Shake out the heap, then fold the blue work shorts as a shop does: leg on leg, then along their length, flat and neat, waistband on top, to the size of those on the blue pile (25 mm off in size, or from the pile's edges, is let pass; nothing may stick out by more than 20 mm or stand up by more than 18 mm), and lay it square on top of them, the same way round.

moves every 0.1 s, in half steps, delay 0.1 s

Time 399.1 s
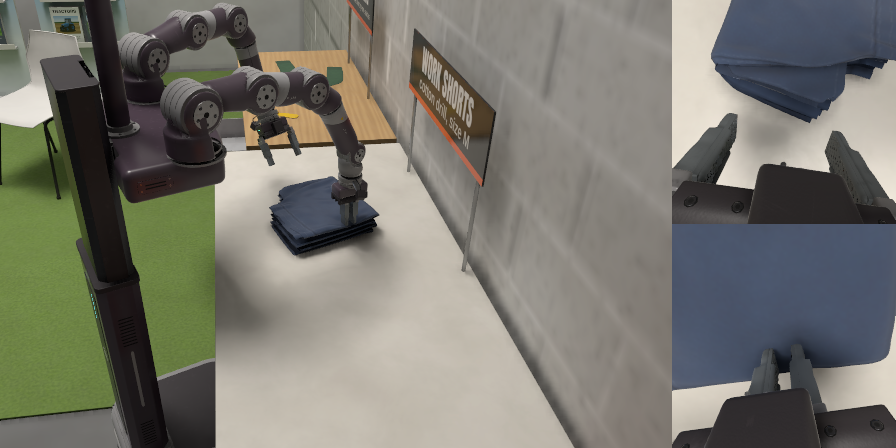C533 R515749641500600500586500550016e486635613 L465732707539584462421508439094e425620705

hold
R497504497500500500507
hold
R499504496500500500506
hold
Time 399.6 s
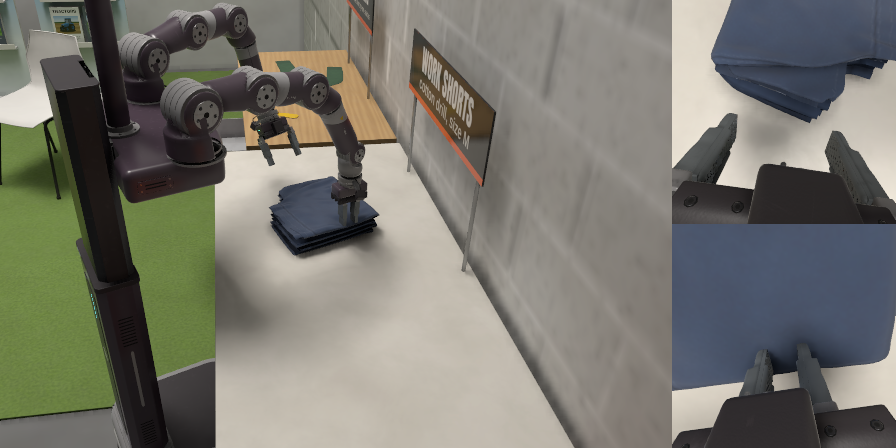C533 R515749641500600500587500550033e485635613 L465732707539584462421508439094e425620705

R499504496500500500506
hold
R499504496500500500506
hold
R497504497500500500507
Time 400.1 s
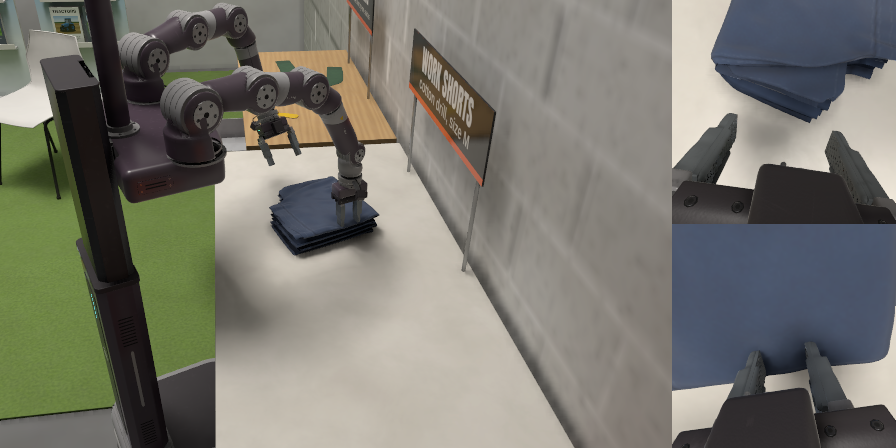C533 R515749641500600500587500550044e485635613 L465732707539584462421508439094e425620705

hold
hold
hold
R499504496500500500507
hold
R499504496500500500507
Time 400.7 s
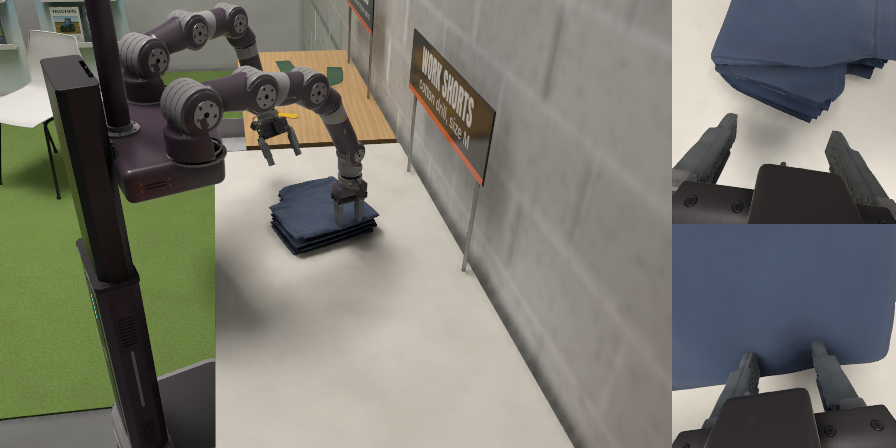C533 R515749641500600500587499550056e485635613 L465732707539584462421508439094e425620705

hold
R497504497500500500507
hold
R496504495498500501507
hold
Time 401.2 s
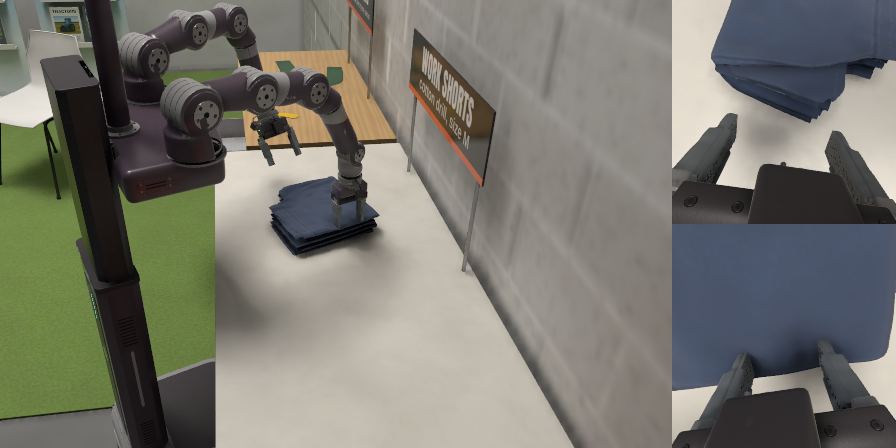C533 R515749641500600500587499550069e485635613 L465732707539584462421508439094e425620705

R499504496500500500507
hold
R499504496500500500507
hold
R497504497500500500507
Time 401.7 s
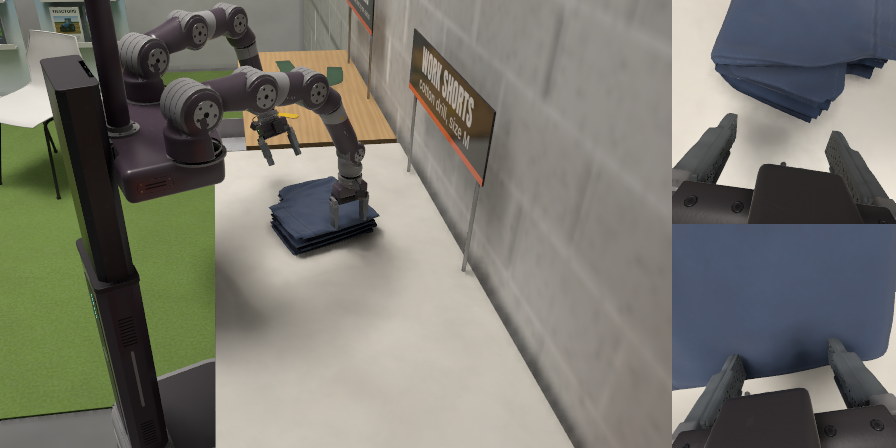C533 R515749641500600500587500550087e485635613 L465731707539584462421508439094e425620705

hold
hold
hold
R498496494
R498488494
R499480496
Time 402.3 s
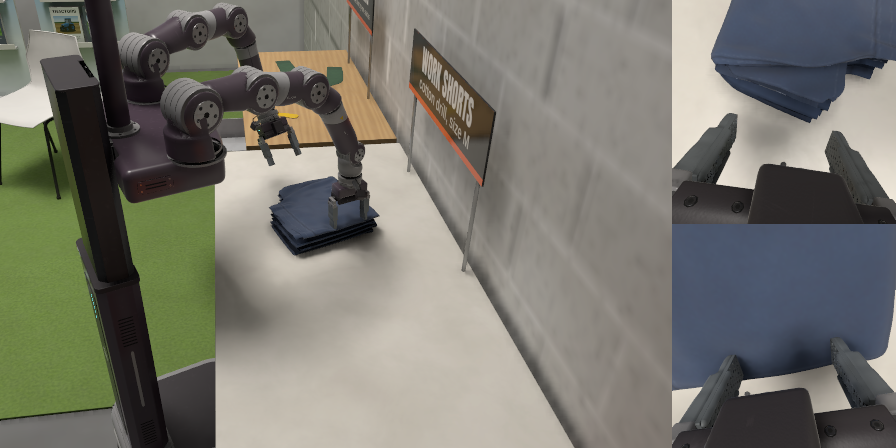C533 R515748641500600500587500550094e485634613 L465732707539584462421508439094e425620705

R497472497
R499468498
R499466496
R497464493
R498462490
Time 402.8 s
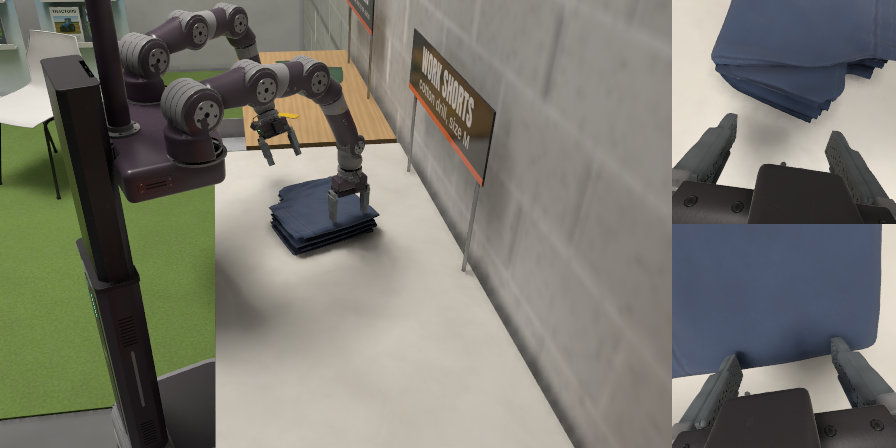C533 R514742641500600500587500550094e486627613 L465732707539584461421508439094e425620705

R496462484
R495464483
R495468483
R497474486
R498486490
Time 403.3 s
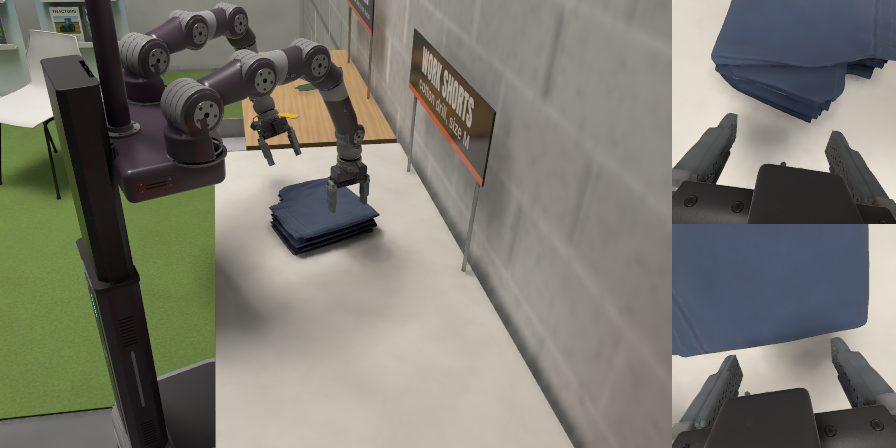C533 R514733638501600500587499550094e486616612 L465732707539584461421508439094e425620705

R498496494499500503500
hold
hold
R497494488 L495494498
R494488481 L488488498
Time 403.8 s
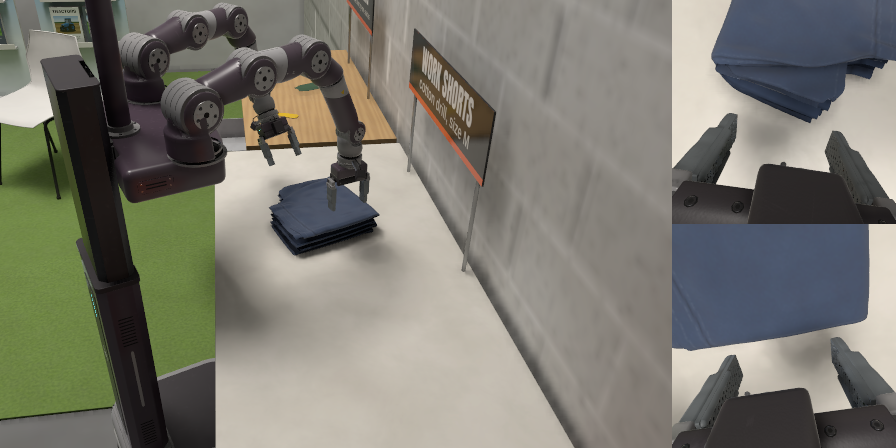C533 R514731637499600500587501550094e486615611 L465732707539584462421508439094e425620705

R491484473 L485482500
R487482467 L482480499
R486480460 L479476502
R485478457 L477474503
R483476453 L475472503
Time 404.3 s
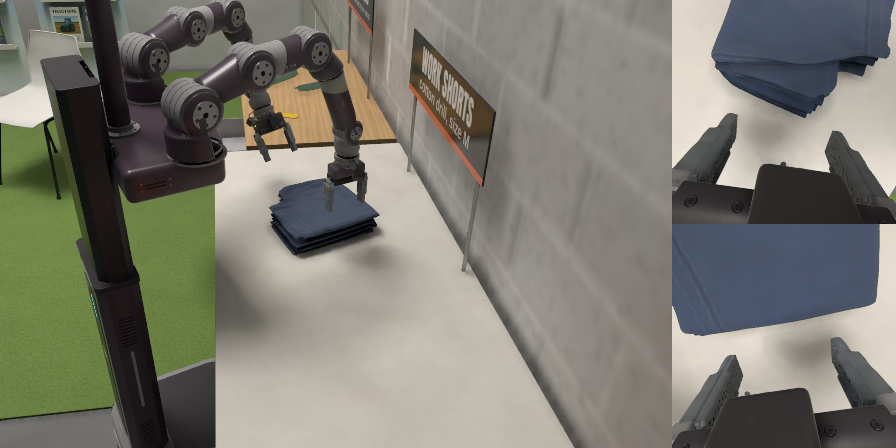C533 R511727630500600500587500550094e487608608 L461728708539584462422508439094e423615706

R484474450 L474472500500500500500
R482472449 L475470502
R484472450 L475470502
R482474451 L473472502
R485476452 L473472502
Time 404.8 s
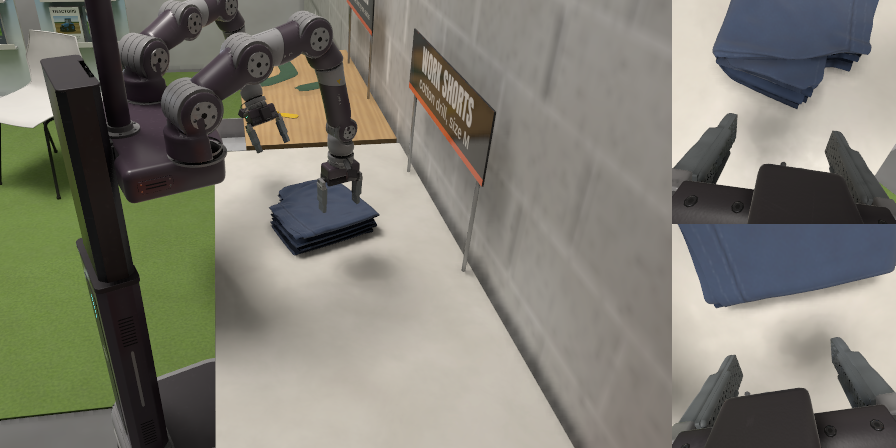C533 R507721618500600500587500550094e487598602 L455720709539584462422509438094e418608707

R484476455 L477472501499500498500
R485476457 L479474502
R487480462 L481478501
R489484468500500500500 L483482500
R491488473 L486484502
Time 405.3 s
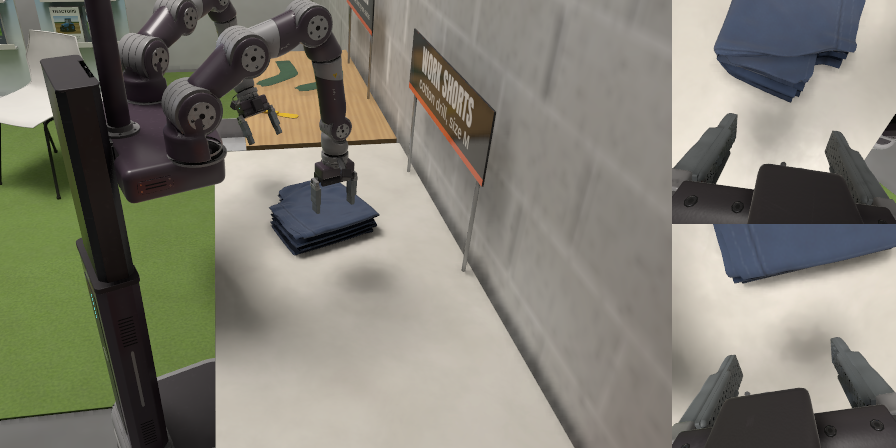C533 R503715607500600500587500550094e487591595 L449714710540583462422509438094e413602708

R494490481 L489488500
R496494489 L495492498
R498496494
hold
hold
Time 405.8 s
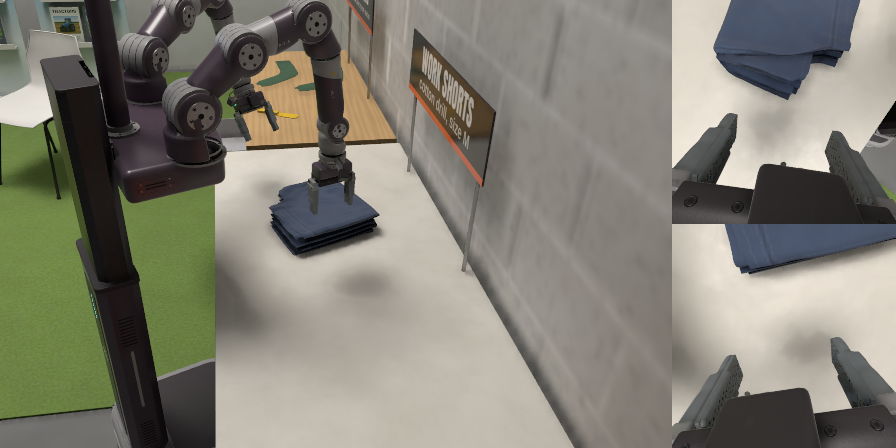C533 R502713603500600500587500550094e486588593 L446712711540583462422509438094e411600708

hold
hold
hold
hold
hold
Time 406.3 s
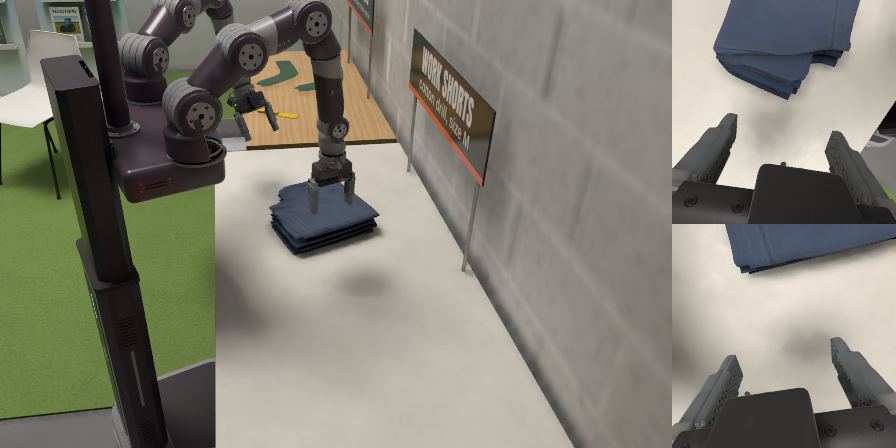C533 R502713603500600500587500550094e486588593 L446712711540583462422509438094e411600708

hold
hold
hold
hold
hold
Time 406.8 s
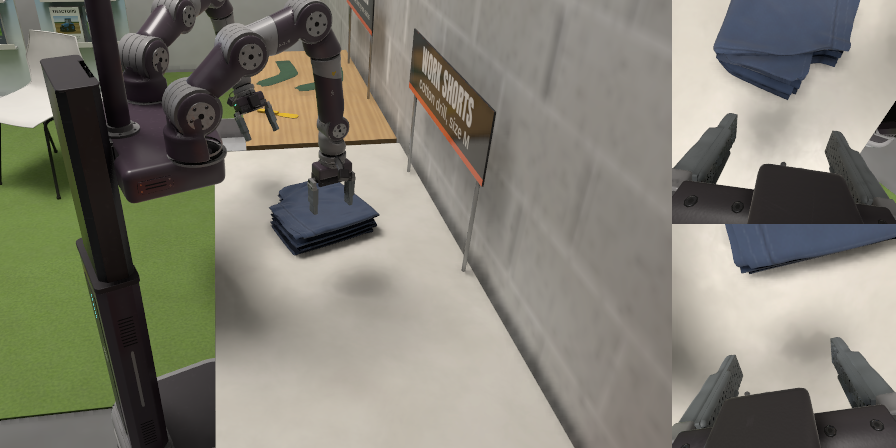C533 R502713603500600500587500550094e486588593 L446712711540583462422509438094e411600708

done
